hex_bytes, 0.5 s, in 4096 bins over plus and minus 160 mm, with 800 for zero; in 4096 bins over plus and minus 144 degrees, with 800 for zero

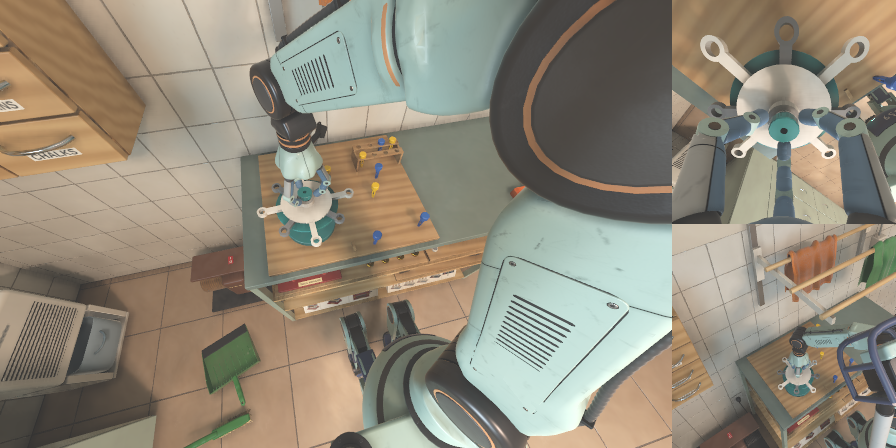R -76 434 339, -1 100 0, 51 1 -86, 40, tips 0 -28 146, 24 14 146, -24 14 147. Base. Camera 596, 0 87 50, 100 0 0

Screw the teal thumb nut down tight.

8008008008018018B5C8E8008208017D17DC8028307D47F8800800800
